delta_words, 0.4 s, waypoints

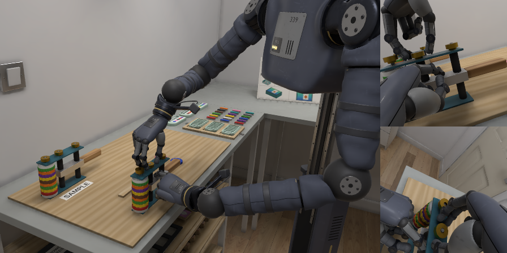R -97 432 849, 0 100 0, -67 0 -74, 30, tips 14 24 124, 24 70 125, 6 69 125, -10 40 66, -21 39 60. L -45 530 851, -23 73 65, 77 54 -33, 0, tips 33 -78 94, 29 -109 121, 6 -40 64, -10 -37 59, -22 -38 54. Camera 1423, 1 35 94, 100 -4 0

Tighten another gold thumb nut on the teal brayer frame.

R left 3 up 3 away 1 ccw 17 close 3t500501500i500499500m501500500r500501500l500501500 L right 3 down 14 near 2 tipnear 2 tipright 2t500500500i493525504m500500500r500500500l501501500
